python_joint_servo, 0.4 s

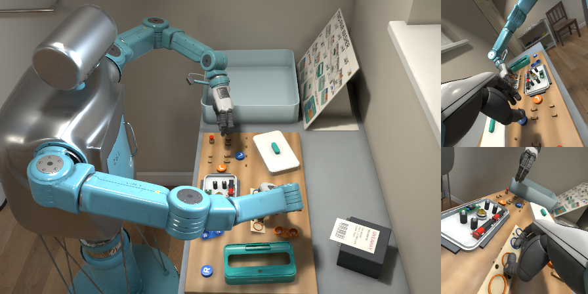R joints 89 13 -106 46 139 -67 -67, 531 -51 29, -30 1 -95, 1 100 1, 8, tips 17 30 106, 18 63 108, 6 43 67. L joints 60 72 -60 120 105 -46 -31, 422 198 129, 0 -25 -97, -41 88 -22, 19, tips 15 -30 124, 24 -64 126, 7 -64 125. Torso joints 268. Base. Camera 513 -891 1067, -7 73 -68, 100 5 -5
right.servo_j([1.546, 0.223, -1.847, 0.809, 2.424, -1.161, -1.164])
right.gripper.move(0.008)
right.move_thumb(0.017, 0.030, 0.106)
right.move_index(0.018, 0.063, 0.108)
right.move_middle(0.006, 0.043, 0.067)
left.servo_j([1.048, 1.260, -1.044, 2.091, 1.840, -0.799, -0.542])
left.gripper.move(0.019)
left.move_thumb(0.015, -0.030, 0.124)
left.move_index(0.024, -0.064, 0.126)
left.move_middle(0.007, -0.064, 0.125)
torso.move(0.268)
base.move(0.000, 0.000, 0.000)

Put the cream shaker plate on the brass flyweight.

right.servo_j([1.622, 0.296, -1.839, 0.989, 2.392, -1.118, -1.060])
right.gripper.move(0.004)
right.move_thumb(0.018, 0.031, 0.106)
right.move_index(0.019, 0.059, 0.106)
right.move_middle(0.006, 0.044, 0.063)
left.servo_j([1.048, 1.261, -1.044, 2.092, 1.840, -0.798, -0.541])
left.move_middle(0.006, -0.064, 0.125)
